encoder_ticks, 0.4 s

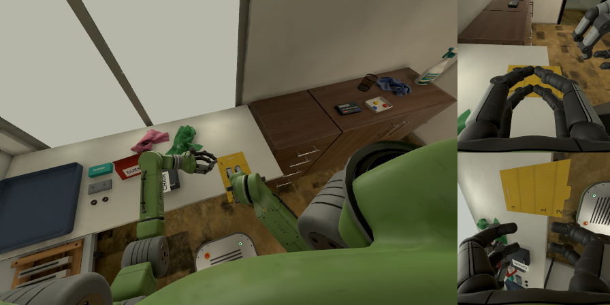R joints -25 -68 60 110 141 94 -3, 341 -128 198, 44 0 -90, -90 1 -44, 47, tips 18 -31 130, 18 32 130, -18 32 130, -18 -32 130. L joints -6 -14 46 63 93 -106 41, 463 -61 203, 0 -86 -50, -100 0 0, 0, tips 18 7 146, 18 -6 146, -18 -6 147, -18 6 147. Torso joints 843. Base. Head -18 58. Camera 98 -22 874, 50 -16 -85, -30 -95 0
1762,1279,2733,3299,3651,3119,2015,47,18,-31,130,18,32,130,-18,32,130,-18,-32,130,1979,1886,2569,2766,3106,844,2510,0,18,7,146,18,-6,146,-18,-6,147,-18,6,147,843,0,0,2048,1847,2712

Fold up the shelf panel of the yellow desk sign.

1762,1277,2736,3302,3648,3125,2010,47,18,-31,130,18,32,130,-18,32,130,-18,-32,130,1980,1885,2572,2769,3108,840,2516,0,18,3,145,18,-2,144,-18,-2,145,-18,2,145,830,0,0,2048,1847,2712
